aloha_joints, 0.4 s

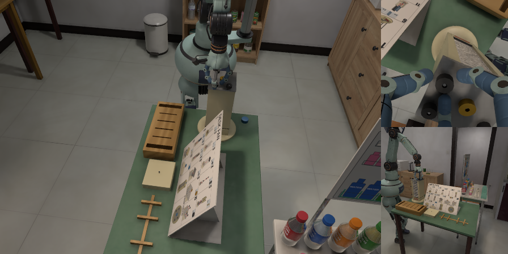R joints 12 8 126 3 40 -169, 363 -74 314, 3 1 -100, -91 42 -2, 35, tips 0 -25 146, 22 13 146, -22 13 146. Torso joints 315. Base. Camera 1279 -392 1041, -68 16 -72, 21 98 3
[0.211, 0.137, 2.207, 0.045, 0.693, -2.949, 0.24, 0.000, -0.025, 0.146, 0.022, 0.013, 0.146, -0.022, 0.013, 0.146, 0.315, 0.000, 0.000, 0.000]

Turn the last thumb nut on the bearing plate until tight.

[0.214, 0.141, 2.201, 0.050, 0.703, -2.941, 0.15, 0.000, -0.019, 0.146, 0.016, 0.009, 0.146, -0.014, 0.008, 0.146, 0.315, 0.000, 0.000, 0.000]
